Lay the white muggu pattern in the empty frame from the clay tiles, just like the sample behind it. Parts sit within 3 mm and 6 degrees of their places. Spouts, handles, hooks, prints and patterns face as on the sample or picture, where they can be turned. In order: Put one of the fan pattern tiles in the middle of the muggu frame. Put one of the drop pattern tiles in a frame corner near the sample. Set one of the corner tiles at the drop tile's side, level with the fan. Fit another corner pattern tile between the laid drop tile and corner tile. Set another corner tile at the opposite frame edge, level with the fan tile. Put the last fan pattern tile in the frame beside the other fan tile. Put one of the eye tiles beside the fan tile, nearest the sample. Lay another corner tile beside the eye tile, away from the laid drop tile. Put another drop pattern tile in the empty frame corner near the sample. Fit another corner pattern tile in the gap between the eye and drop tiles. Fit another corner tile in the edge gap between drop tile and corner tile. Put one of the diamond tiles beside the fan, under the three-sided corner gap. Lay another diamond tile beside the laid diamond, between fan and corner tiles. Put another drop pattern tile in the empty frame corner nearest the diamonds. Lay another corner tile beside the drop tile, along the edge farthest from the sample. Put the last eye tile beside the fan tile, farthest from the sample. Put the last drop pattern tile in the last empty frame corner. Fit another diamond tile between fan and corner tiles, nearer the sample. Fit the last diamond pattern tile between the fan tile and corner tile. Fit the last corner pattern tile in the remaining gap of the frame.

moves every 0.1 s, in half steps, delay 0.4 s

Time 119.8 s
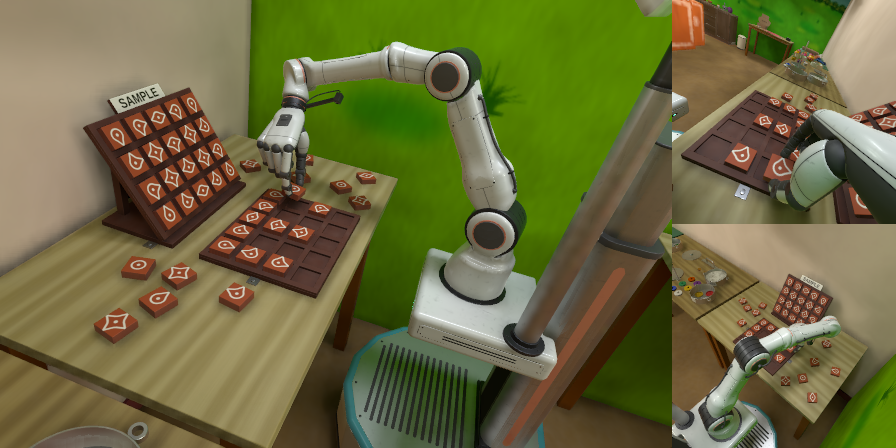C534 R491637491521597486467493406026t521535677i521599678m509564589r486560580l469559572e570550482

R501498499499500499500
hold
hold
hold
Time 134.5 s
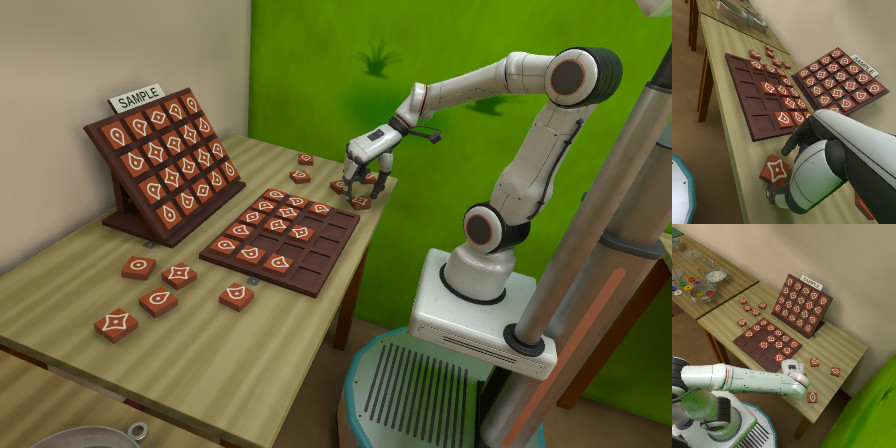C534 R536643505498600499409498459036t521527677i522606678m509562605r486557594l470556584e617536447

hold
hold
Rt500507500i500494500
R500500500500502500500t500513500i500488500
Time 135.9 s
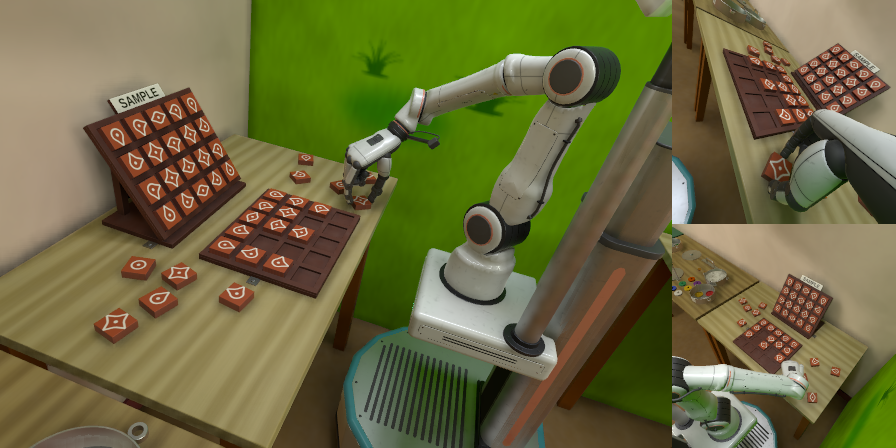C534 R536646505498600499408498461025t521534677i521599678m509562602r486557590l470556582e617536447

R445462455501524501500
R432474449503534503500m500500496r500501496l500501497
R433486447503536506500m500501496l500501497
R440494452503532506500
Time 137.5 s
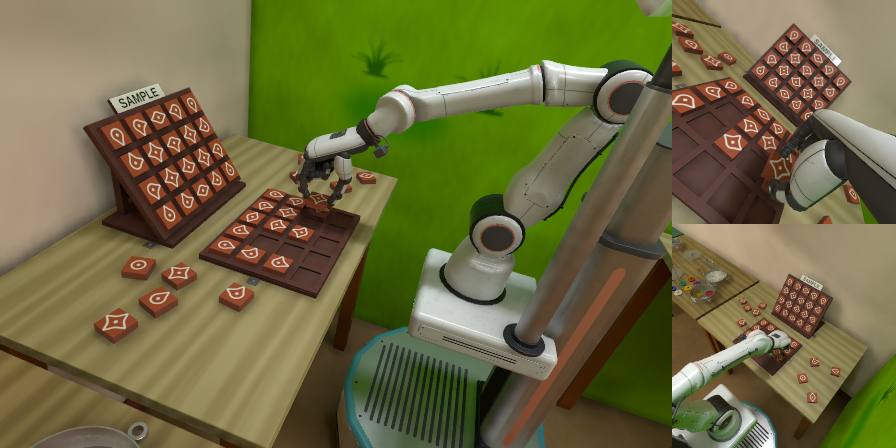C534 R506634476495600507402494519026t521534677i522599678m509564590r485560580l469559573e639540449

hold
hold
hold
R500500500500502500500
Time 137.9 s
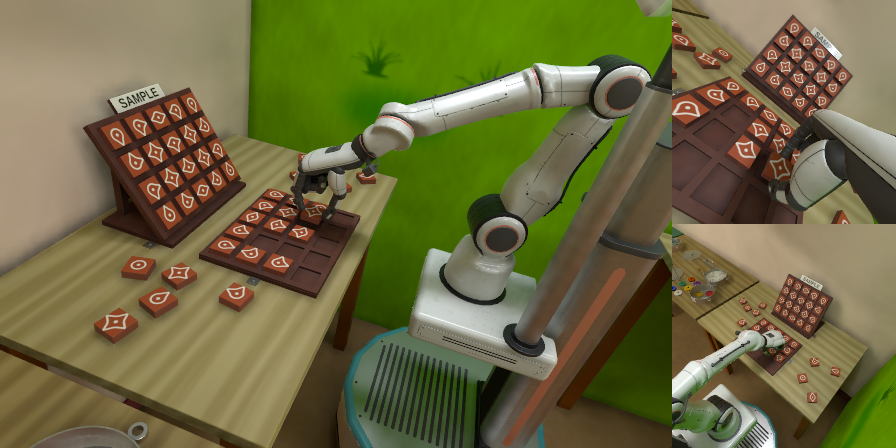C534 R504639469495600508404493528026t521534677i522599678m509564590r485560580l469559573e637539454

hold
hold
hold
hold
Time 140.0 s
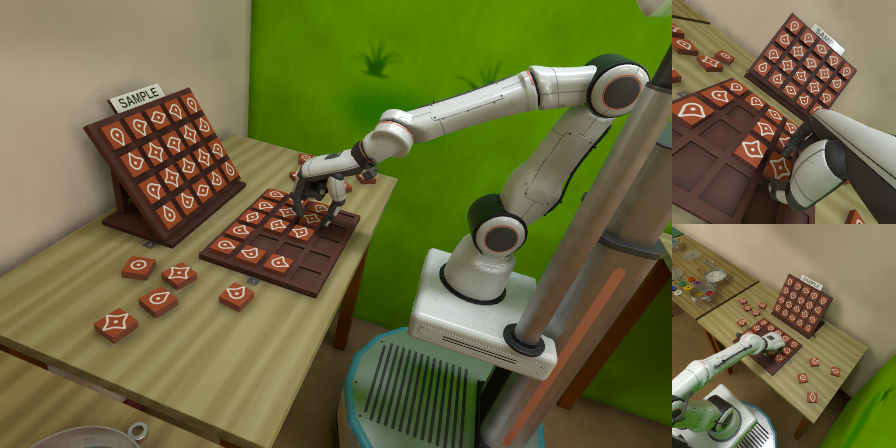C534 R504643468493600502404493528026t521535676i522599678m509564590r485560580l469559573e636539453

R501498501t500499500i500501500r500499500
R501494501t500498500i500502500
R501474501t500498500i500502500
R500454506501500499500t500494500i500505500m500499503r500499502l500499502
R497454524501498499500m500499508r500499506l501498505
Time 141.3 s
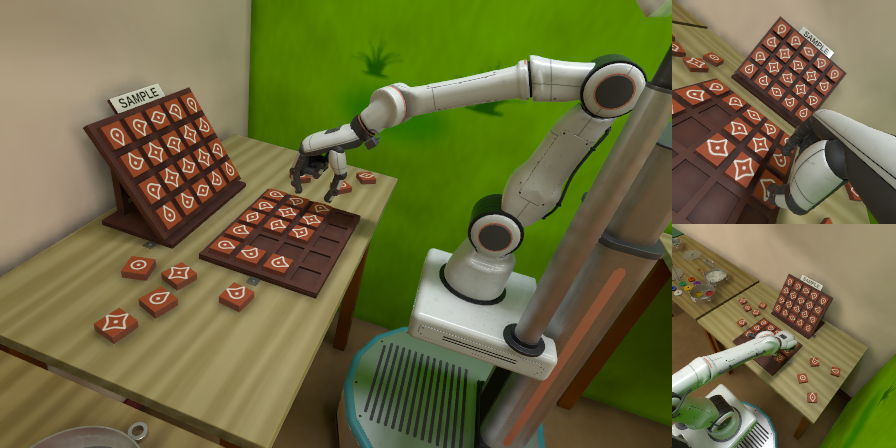C534 R503633486494600500402494521035t521527677i522606678m509562603r486558591l469556581e633538448

R491500603501488499500
R492498604501488499500
R491498603501488499500
R490500601503488500500
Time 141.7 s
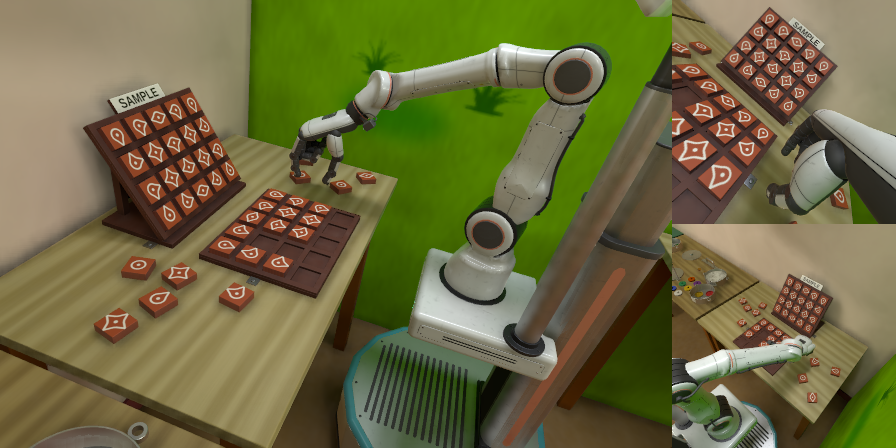C534 R500633508495600500401495512035t521527677i522606678m509562605r486557593l470555584e617535451

R491500603503490500500
R492498604501490499500
R493502599501488499500
R492520589501490499500
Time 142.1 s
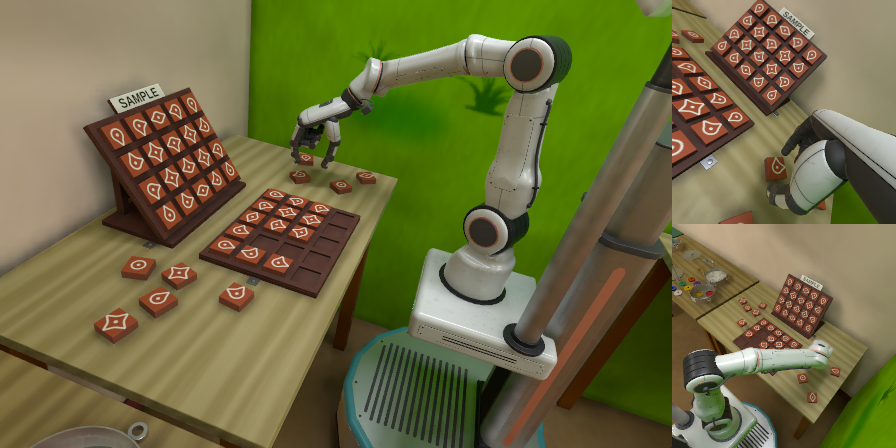C534 R498633531496600499400496502035t521527677i522606678m509562605r486557594l470555584e603536464

R492536575501492499500
R496532549
R499518525503498500500
hold
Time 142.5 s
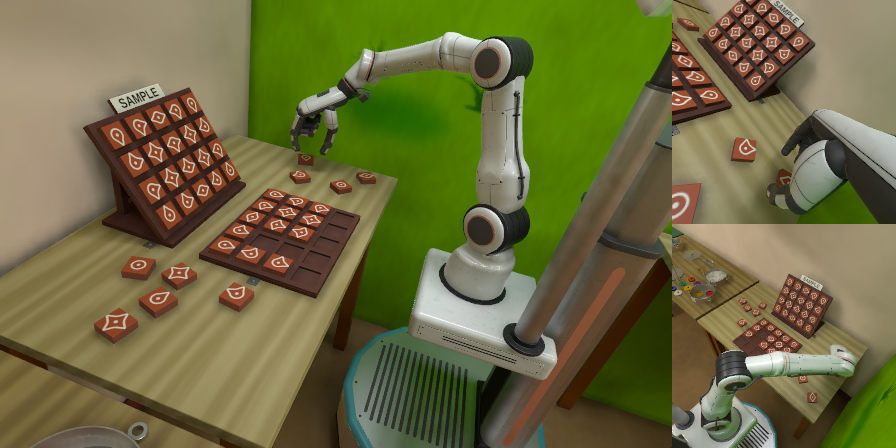C534 R496634553497600499400497493035t521527677i522606678m509562605r486557594l470555584e592541480

R501500499501500501500
hold
hold
hold
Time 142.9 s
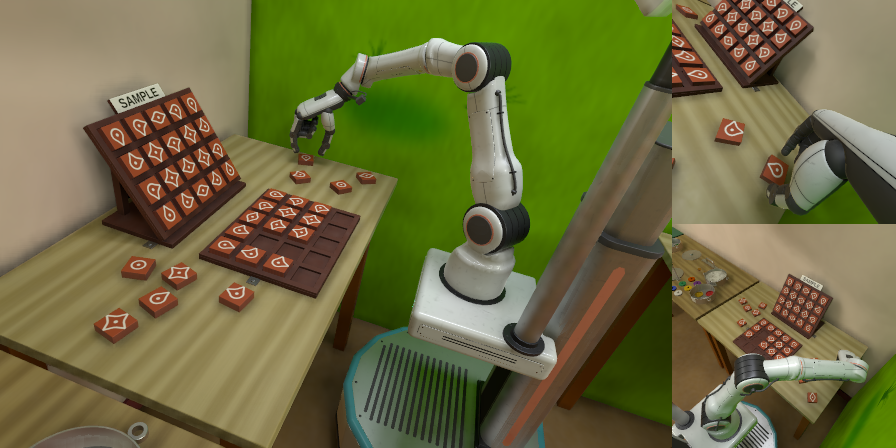C534 R495640563498600499401498490035t521527677i522606678m509562605r486557594l470555584e586547491

R497502500
R491512502503496500500
R491520502
R494522500
R499518499
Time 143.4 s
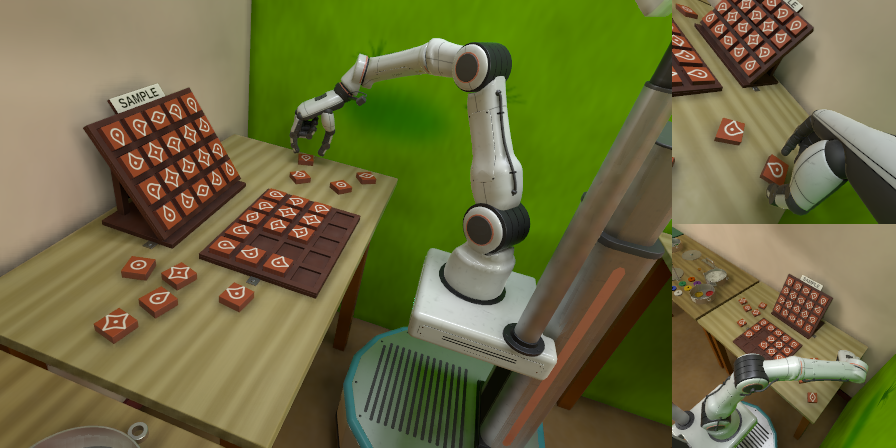C534 R495640562498600499401498490035t521527677i522606678m509562605r486557594l470555584e587546491

R501508499
hold
hold
hold
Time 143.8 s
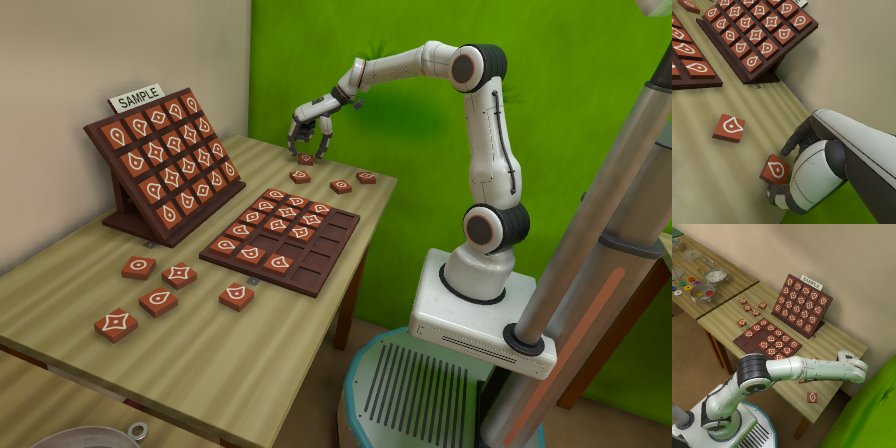C534 R493644563498600500401498488035t521527677i522606678m509562605r486557594l470555584e585548493

hold
Rt501506500i500494500
R501498499500502500500t501511500i500488500
Rt500512500i500487500
R501498499500502500500t500506500i500487500
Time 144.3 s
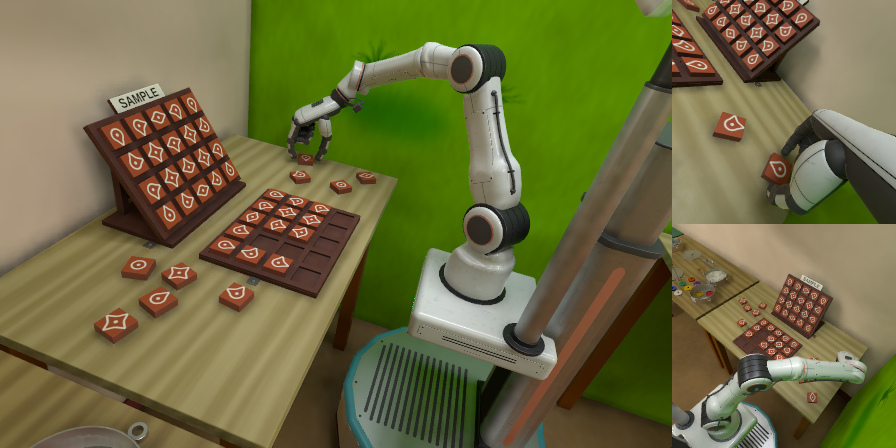C534 R493646563498600500401498488035t521527677i522606678m509562605r486557594l470555584e585548493

R501500499500504500500t500503499i500495498m500500499r500500499
Rt501508498i501491497m500500496r500500496l500501497
R503500497500502500500t501513497i502488496m500499495l501500496
R503494497500502500500i502488497m500500495r500500496l501501496
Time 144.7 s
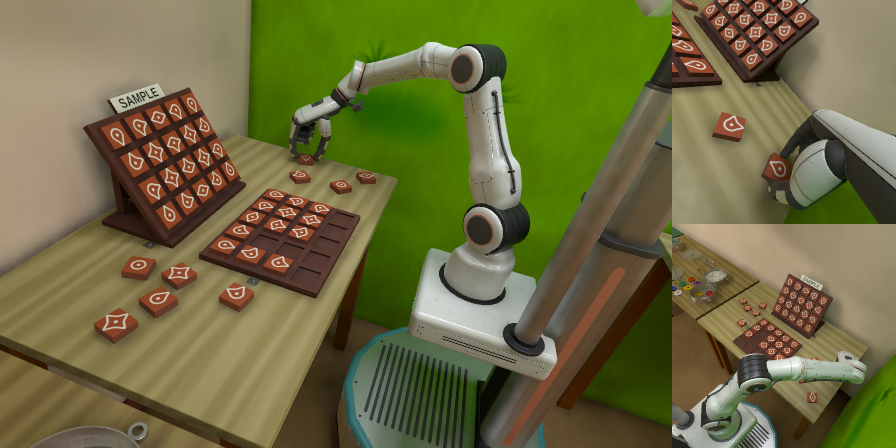C534 R493645563498600500401498489025t521534677i521599679m509562605r486557594l470555584e585548493

R501474499500502500500t501514497i501487497m500500495r500500496l501501496
R502450496500502500500i501487497m500500495r500500496
R507440480501508501500m500500496r500501496l500501497
R513446464501516501500m500500496r500501496l500501497
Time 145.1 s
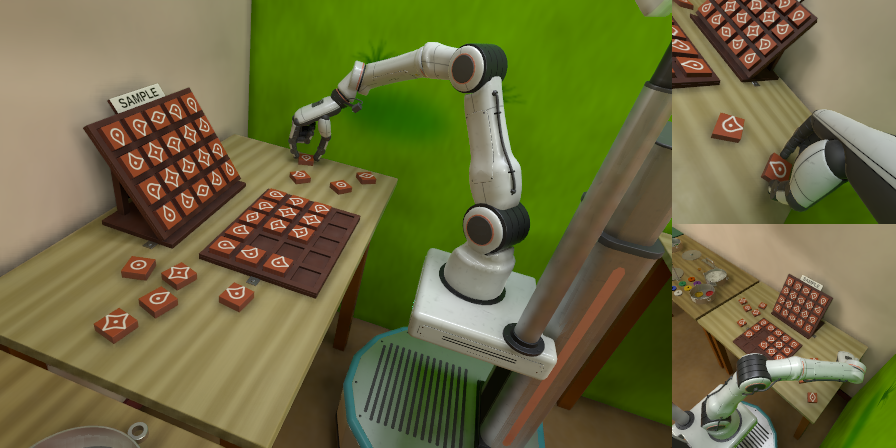C534 R493645563498600500400498491025t521533677i522598678m509561601r486557590l470556581e585548492

R522460444501530501500m500500496r500501496l500501497
R526474430501542501500m500500496r499501496l500501497
R527486426501548499500
R525494429501546499500m500501497r499502498l500501498
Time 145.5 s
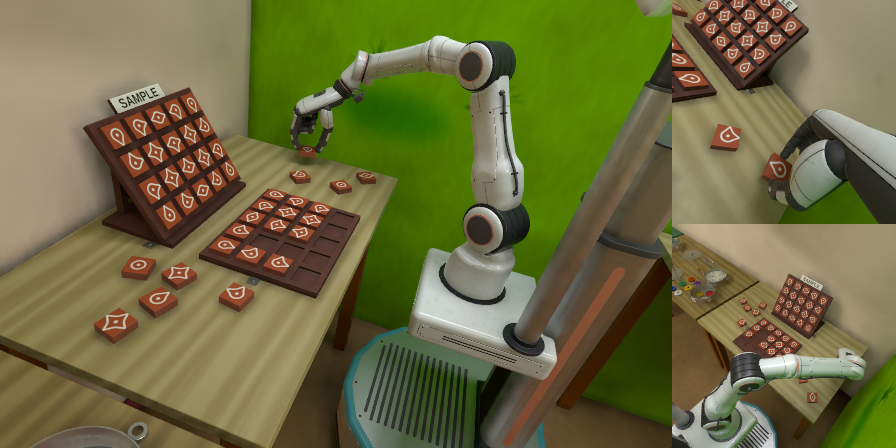C534 R494636561497600501400497496025t521534677i521598678m509562595r486558585l470557577e588545489

R521498437501540499500
R521498446501536499500m500502498r500502498
R518498451501532499500
R516498453501532499500
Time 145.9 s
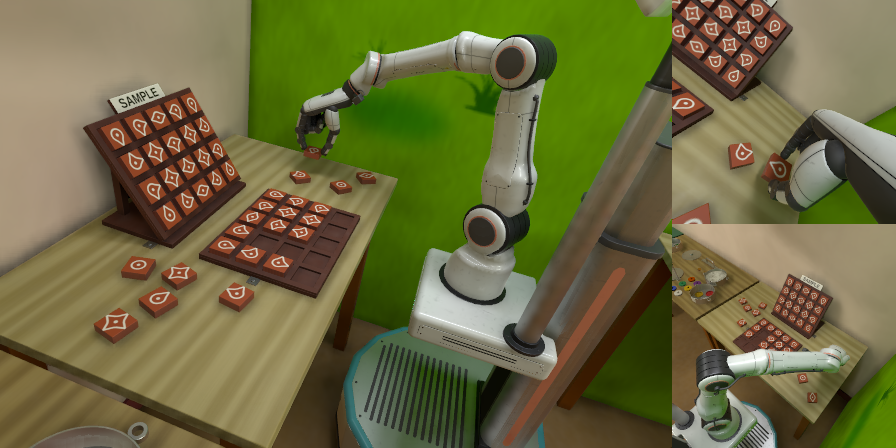C534 R499632547497600502404497527025t521534677i521598678m509562591r486559581l469559574e599537470

R515500457501530499500
R515500457500530500500
R516498455500530500500
R516498453501532499500
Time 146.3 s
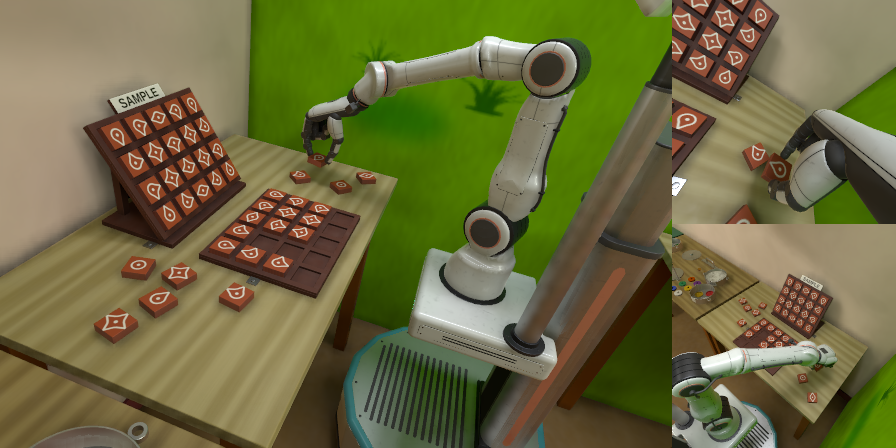C534 R503632535498600504415496552026t521534677i521598678m509564589r486561580l469559572e610535457

R516498453500532497500
R518500448500536497500
R523500439500544497500
R525500429501550499500
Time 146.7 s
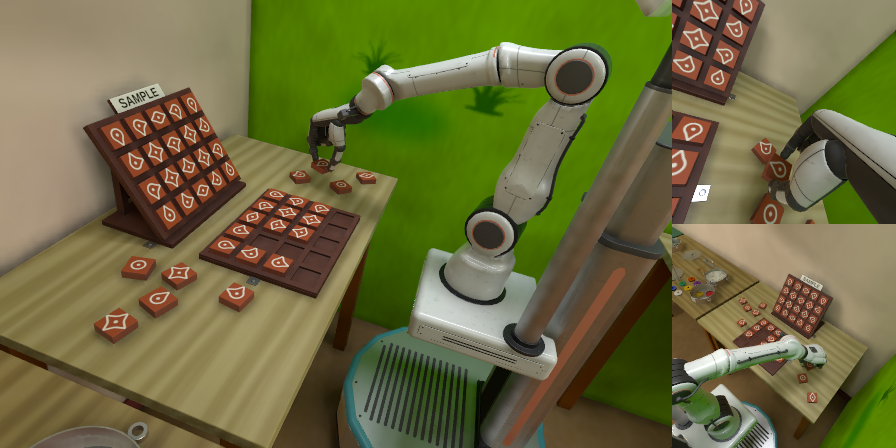C534 R507632526498600505428495570026t521534677i521598678m509564589r486561580l469559572e618536451

R525498429500550497500
R526500428499550496500
R525500426499552496500
R525502426499552496500
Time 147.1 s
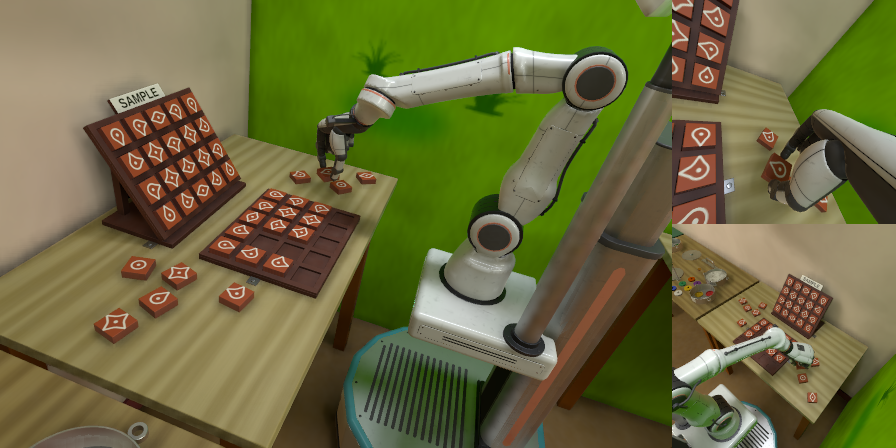C534 R511632513500600507452494587026t521534677i521598678m509564589r486561580l469559572e625536451

R526502425497552494500
R526512428496550493500
R521532437497544494500
R518544448496536496500
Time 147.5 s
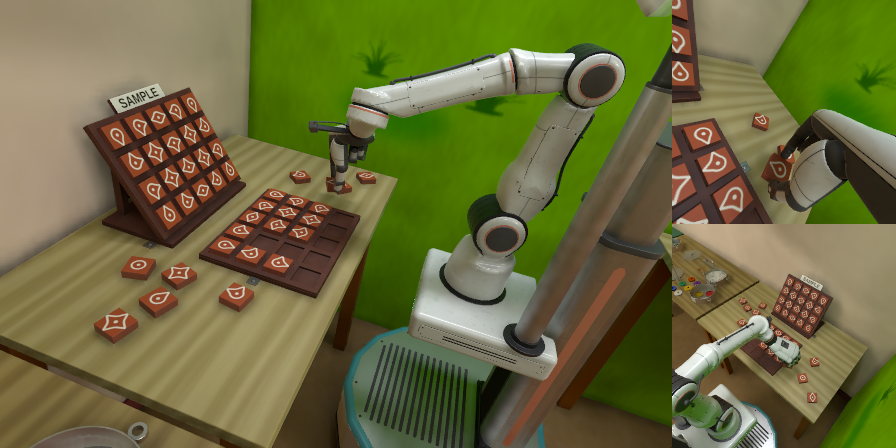C534 R517631498502600508488492599026t521534677i521598678m509564589r486561580l469559572e624536454

R513536467496522496500
R506518483496512496500
hold
R501502499
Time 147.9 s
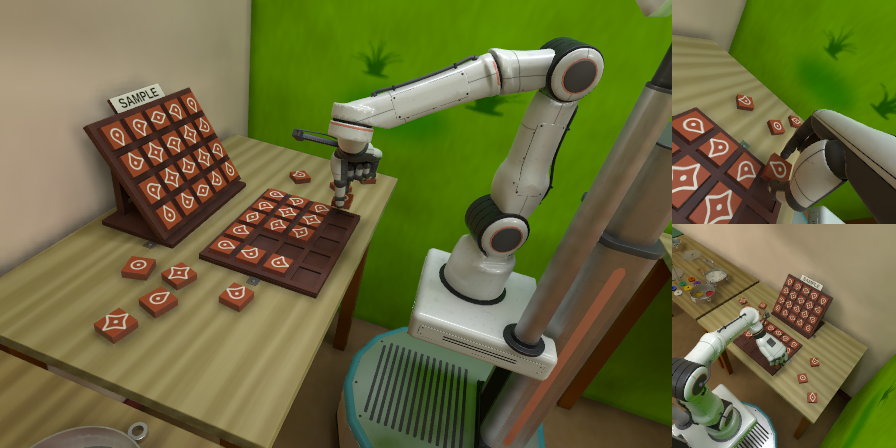C534 R522635484505600508522491597026t521534677i521598678m509564589r486561579l469559572e614535456

hold
hold
hold
hold
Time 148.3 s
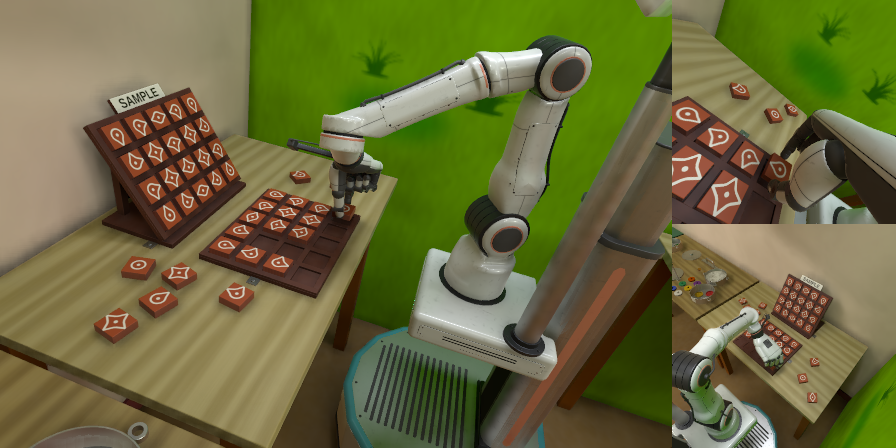C534 R523639480508600506529492595026t521534677i521598678m509564589r486561579l469559572e608535455

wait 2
R500504497496498498500
R499510496493496498500
R499510496
R500508497499500501500
R503506500497500508500
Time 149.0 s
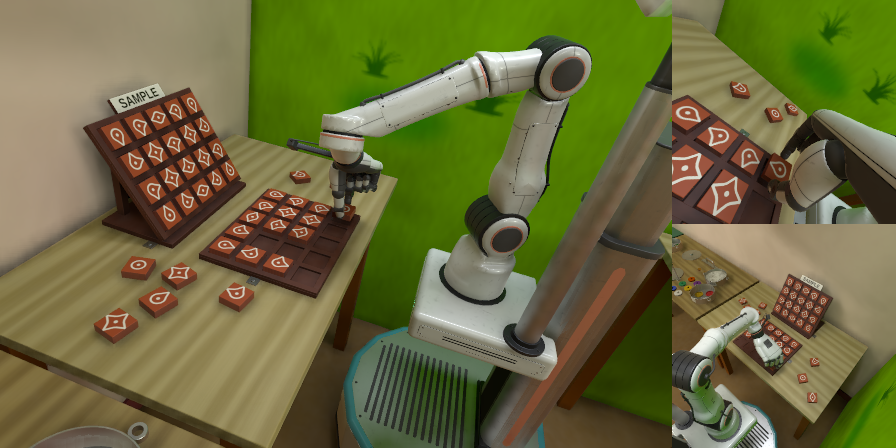C534 R523639480508600506529492595026t521534677i521598678m509564589r486561579l469559572e607535455

R506506503492500515500
hold
R504500502498500504500
hold
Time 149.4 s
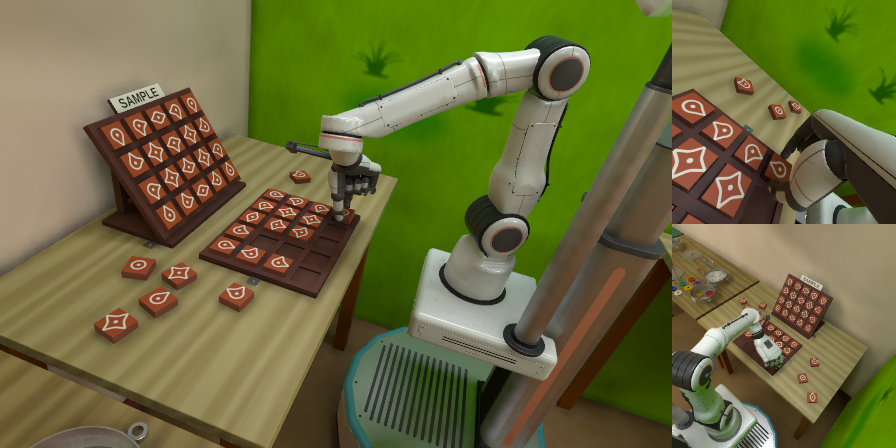C534 R523641479509600503528495596026t521534677i521598678m509564589r486561579l469559572e607535455

hold
hold
hold
hold
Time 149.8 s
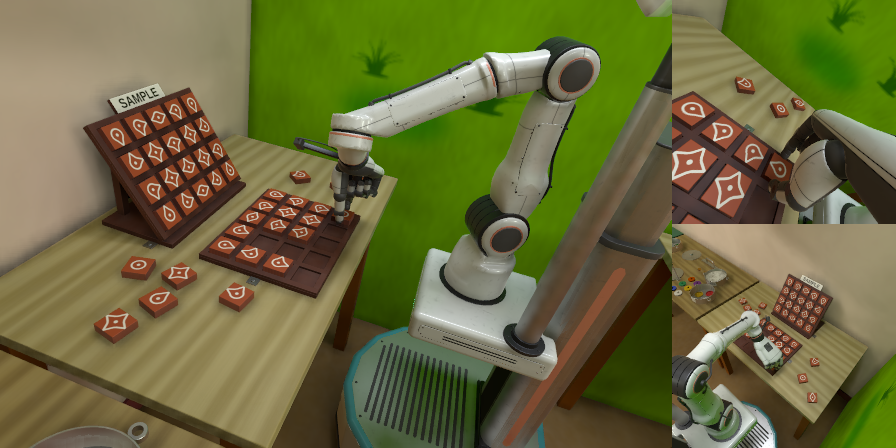C534 R523642479502600499528500596026t521534677i521598678m509564589r486561579l469559572e612535456

R500498503
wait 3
Rt500507499i501493499
R501500501500500503500t500501500i500499500
R501498501t500499500i500501500
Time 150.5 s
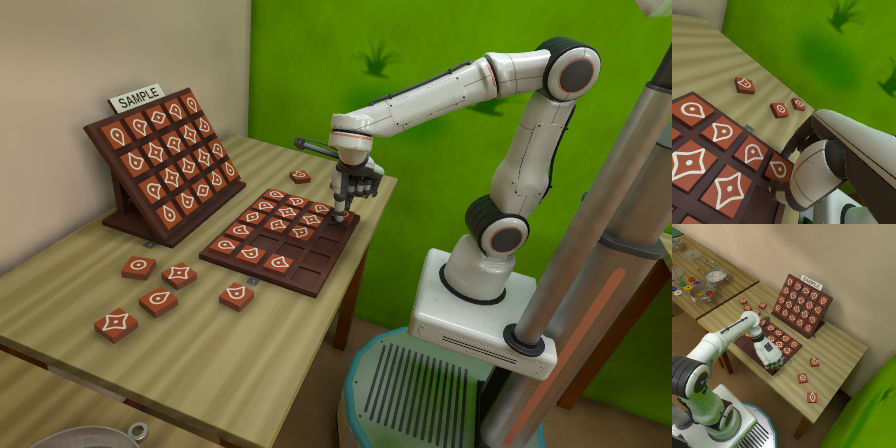C534 R523642479502600499528500596026t521534677i521598678m509564589r486561579l469559572e612535456

Rt500498500i500502500
R500482500t500498500i500502500
R500462500t500497500i500503500
R494454511500504497500t500495500i500506500m500498507r500497504l500500504
R482466530500512497500m500497510r500497509l500499505
R465482554501522499500m500497511r500497509l501497508
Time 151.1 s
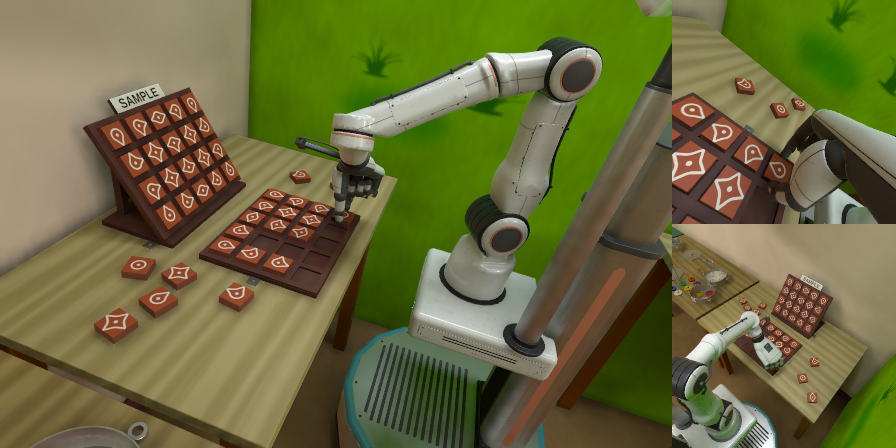C534 R523642480500600499528501596028t521532677i521599678m509564589r486561579l469559572e613535456

R453492573500532500500m499500509r500499503l501498504
R447498584500536500500m499501506r500500503l500499503
R444500587503536500500m500501504r500500503l500500502
R444500587504536502500
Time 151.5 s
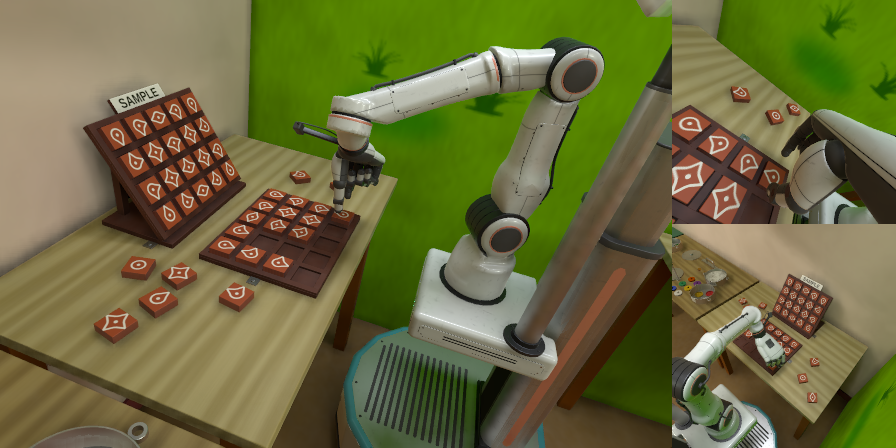C534 R521634482501600499532500595034t521528677i521605678m509562595r486558584l469559576e612535456

R445500585504536502500r500500503l501500502
R446500587503536500500r500500503l501500502
R446500587503536500500
R450510581503534500500l500499501
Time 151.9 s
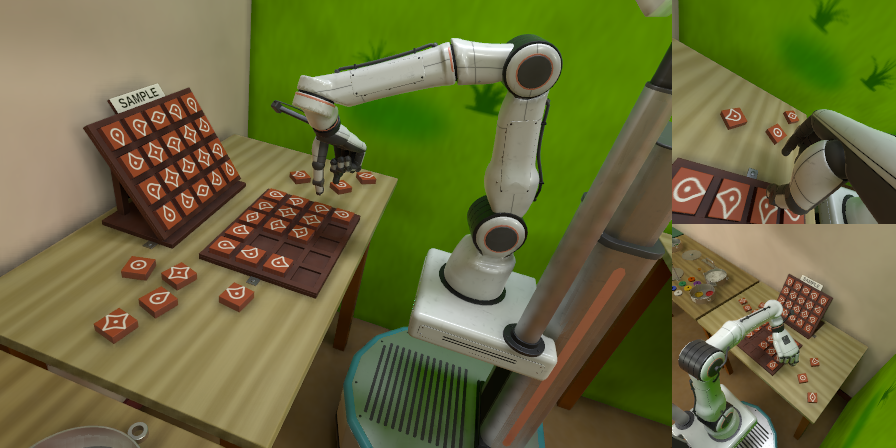C534 R510633499502600499555500584036t521527677i521606678m509561604r486557590l469557581e593537458

R454530572503530500500l500499501
R465536554504522502500
R480526532503512503500
R492510512503504503500
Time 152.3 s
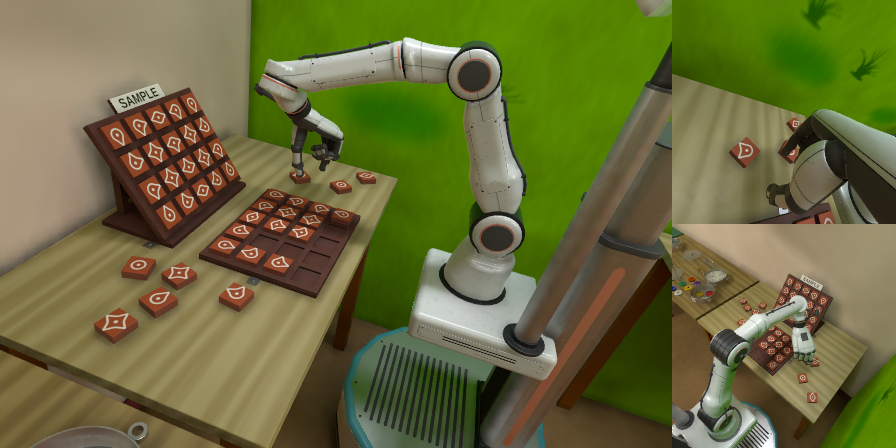C534 R498633518502600500576499565036t521527677i521606678m509561605r486557593l470557583e572545467

hold
R500498500501500501500
hold
hold
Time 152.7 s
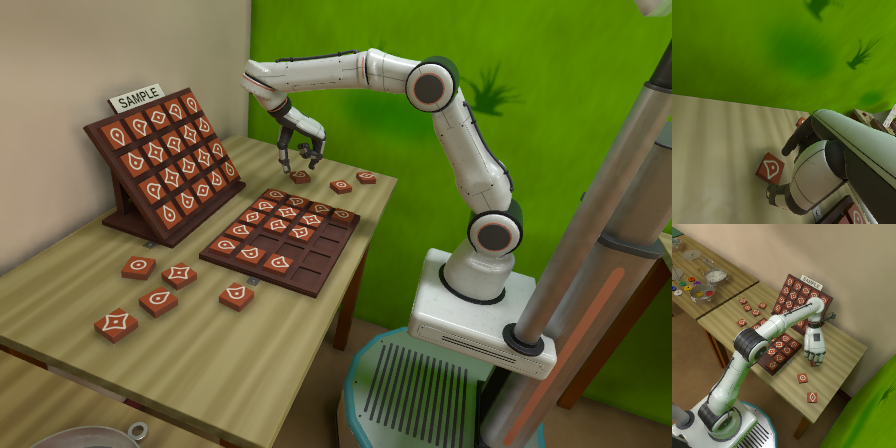C534 R490640530503600500586497551036t521527677i521606678m509561605r486557594l469556584e558555475

hold
R506504500
R513514505500504500500
R514522506
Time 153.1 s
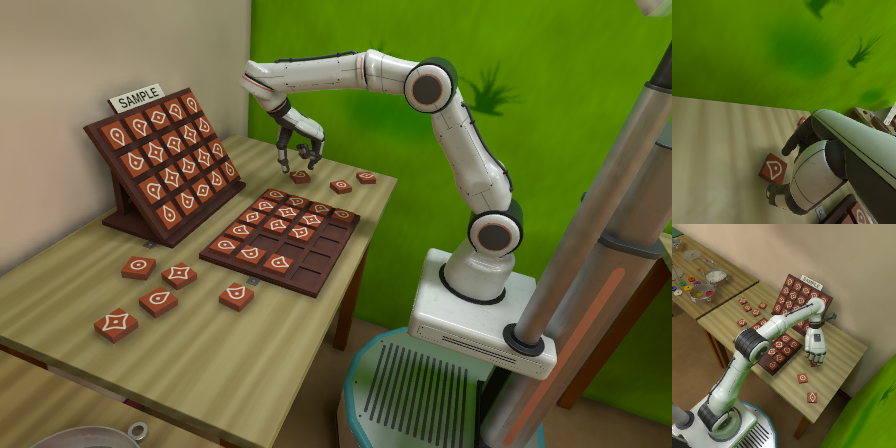C534 R489640531502600501586498550036t521527677i521606678m509561605r486557594l469556584e558556475

R508524503
R503518500
hold
hold
hold
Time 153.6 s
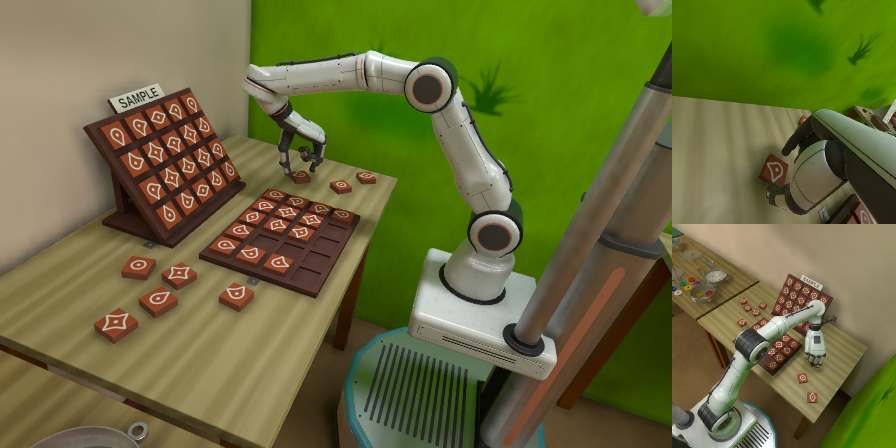C534 R491643531502600501587498549036t521527677i521606678m509561605r486557594l469556584e558556476

hold
hold
Rt500506500i500493500
R503498500500498500500t500512500i500488500
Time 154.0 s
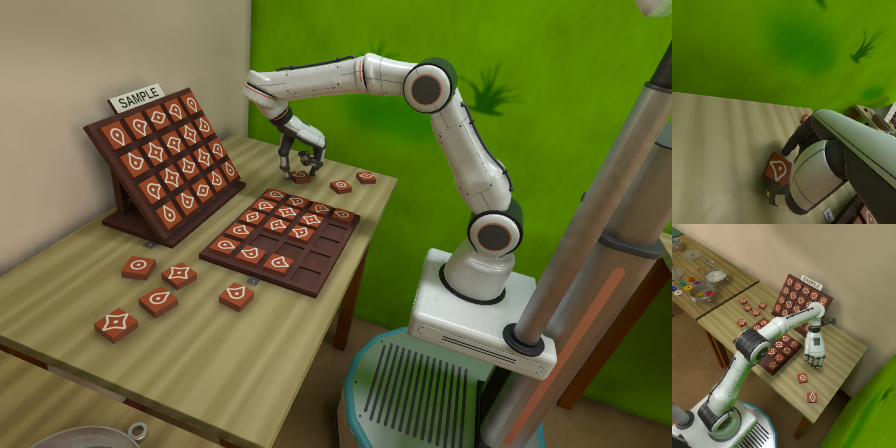C534 R491646531502600501587498549036t521527677i521606678m509561605r486557594l469556584e558556476

Rt500513500i500487500
R501498499500498500500t500507500i501486500
R501500499500498500500t500503498i501494498r500500499
R501500499499496501500t501508498i502490497m500500496r500500496l501501497
Rt501514497i502487496l501501496
R501494501500498500500m500500495r500500496
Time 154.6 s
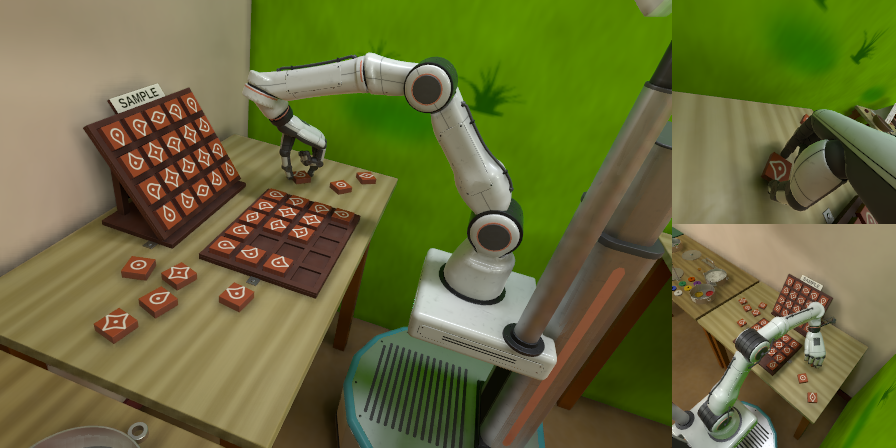C534 R491646531502600501587498550026t521534677i521600679m509561605r486557594l469556584e558556476

R501474501t501515497m500500495r500500496l501501497
R503452494500498500500r500500496l501501497
R513442472500496500500m500500496r500501496l501501497
R522448447500490497500t501514497m500500496r500501496l500501497
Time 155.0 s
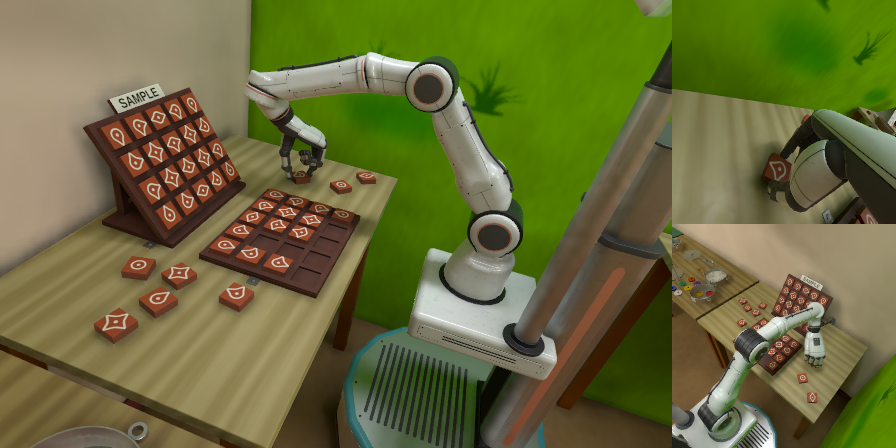C534 R491646531502600501586498551026t521533677i521598678m509561602r486557591l470556582e559555475

R532462417500480497500
R539474394499468496500m500500496r499501496l500500497
R545484383499464496500m500501496l500501497
R544494385499464496500
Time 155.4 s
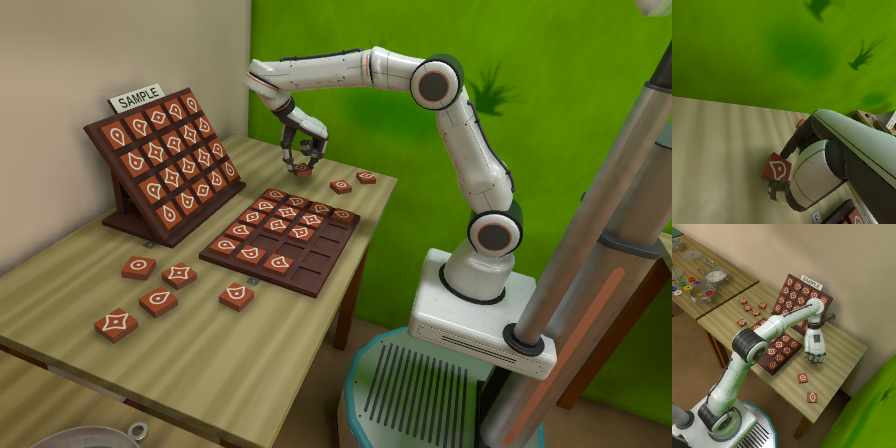C534 R492638529502600501585498553025t521533677i521598678m509562596r486557586l470558578e562553473

R544498385500462494500i502487497m500502498r500502498l500501498
R545498386500462494500
R546498385499464496500
R543504387499466496500r499502499
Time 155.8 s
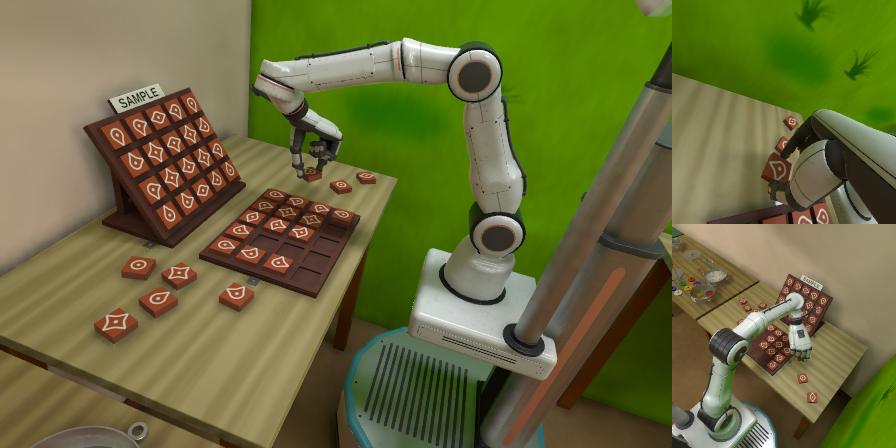C534 R500632508504600501572496570025t521533677i521598678m510562591r486558582l470558574e576543462

R539522397497468494500
R531540415497472494500
R521538443497482497500
R513520472497492500500
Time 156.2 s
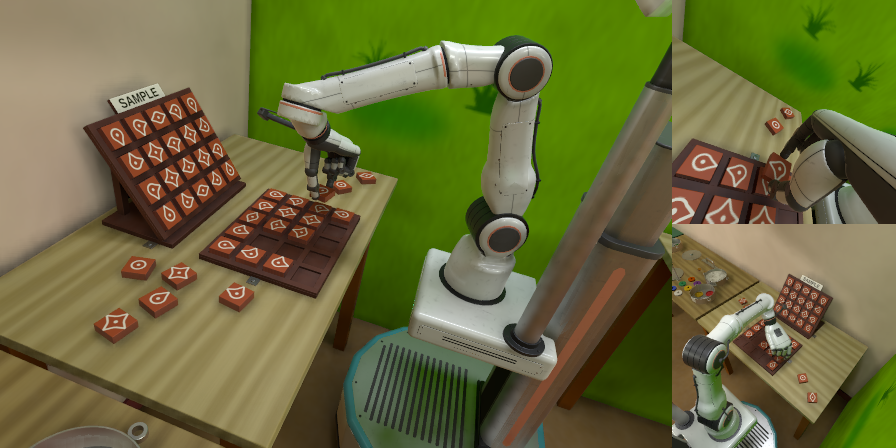C534 R510632483506600504549493587026t521533677i521598678m510564589r486560580l469559572e592537455

R505506490497496500500
hold
hold
hold
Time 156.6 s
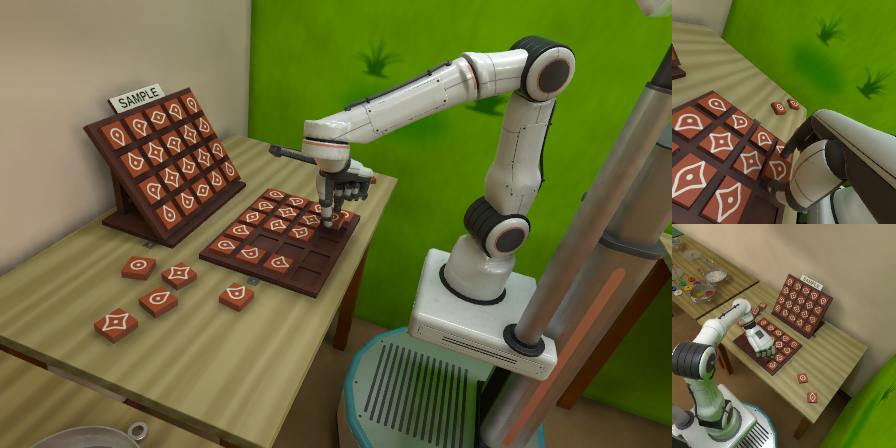C534 R517638465508599507530491595026t521533677i521598678m510564589r485561579l469560572e599536452

hold
R507508502497504497500
R511516503
R508514503499502499500
